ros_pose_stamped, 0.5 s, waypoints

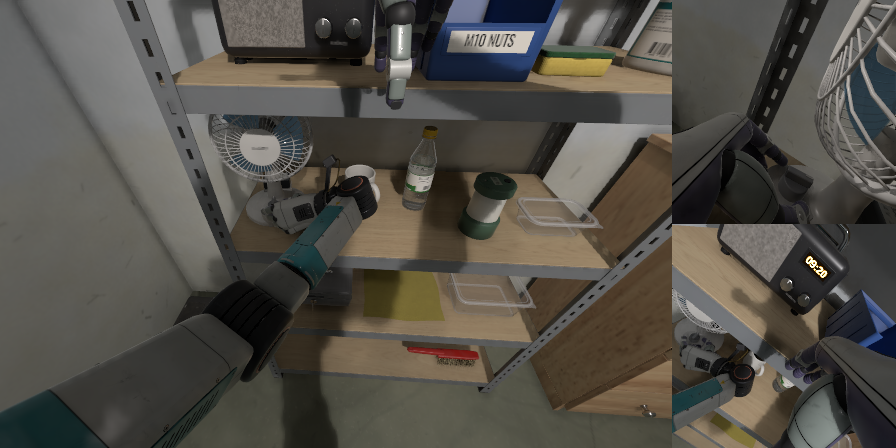R 451 -29 1183, 0 0 -100, 100 0 0, 93, tips 15 -10 122, 21 103 119, 4 105 123, -13 105 119, -28 101 98. L 654 188 849, 65 60 -47, 68 -74 0, 23, tips 15 -18 122, 15 -76 123, 6 -36 87, -9 -31 79, -18 -32 70. Camera 147 5 1248, 75 5 -66, 6 -100 0
right_pose: {position: {x: 0.4506, y: -0.0292, z: 1.1833}, orientation: {x: -0.707, y: -0.707, z: 0.000, w: 0.000}}
right_gripper: {position: 0.0931}
right_thumb: {thumb_x: 0.0148, thumb_y: -0.0097, thumb_z: 0.1220}
right_index: {index_x: 0.0213, index_y: 0.1034, index_z: 0.1191}
right_middle: {middle_x: 0.0039, middle_y: 0.1051, middle_z: 0.1229}
right_ring: {ring_x: -0.0126, ring_y: 0.1054, ring_z: 0.1195}
right_little: {little_x: -0.0284, little_y: 0.1015, little_z: 0.0984}
left_pose: {position: {x: 0.6538, y: 0.1878, z: 0.8486}, orientation: {x: -0.798, y: -0.311, z: -0.480, w: 0.188}}
left_gripper: {position: 0.0233}
left_thumb: {thumb_x: 0.0150, thumb_y: -0.0177, thumb_z: 0.1222}
left_index: {index_x: 0.0152, index_y: -0.0757, index_z: 0.1230}
left_middle: {middle_x: 0.0065, middle_y: -0.0362, middle_z: 0.0870}
left_ring: {ring_x: -0.0087, ring_y: -0.0312, ring_z: 0.0787}
left_little: {little_x: -0.0181, little_y: -0.0322, little_z: 0.0705}

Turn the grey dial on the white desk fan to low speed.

right_pose: {position: {x: 0.4504, y: -0.0291, z: 1.1833}, orientation: {x: -0.707, y: -0.707, z: 0.000, w: 0.000}}
left_pose: {position: {x: 0.6590, y: 0.1928, z: 0.8459}, orientation: {x: -0.799, y: -0.310, z: -0.480, w: 0.186}}
left_gripper: {position: 0.0048}
left_thumb: {thumb_x: 0.0161, thumb_y: -0.0319, thumb_z: 0.1192}
left_index: {index_x: 0.0163, index_y: -0.0603, index_z: 0.1210}
left_middle: {middle_x: 0.0065, middle_y: -0.0352, middle_z: 0.0830}
left_ring: {ring_x: -0.0087, ring_y: -0.0302, ring_z: 0.0745}
left_little: {little_x: -0.0171, little_y: -0.0312, little_z: 0.0675}
